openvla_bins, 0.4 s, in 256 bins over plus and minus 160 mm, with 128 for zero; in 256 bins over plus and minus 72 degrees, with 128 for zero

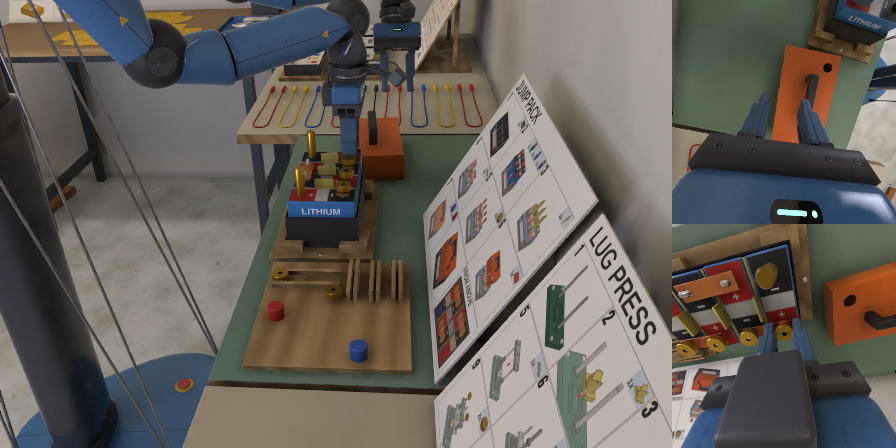R 26 -145 1133, 4 86 51, 12 -51 85, 25. L 127 -286 1279, 3 99 11, -100 2 4, 40. Base. Camera 570, -4 -86 -51

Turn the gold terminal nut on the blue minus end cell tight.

127 128 128 131 200 170 35 128 128 128 128 128 128 110 128 128 128
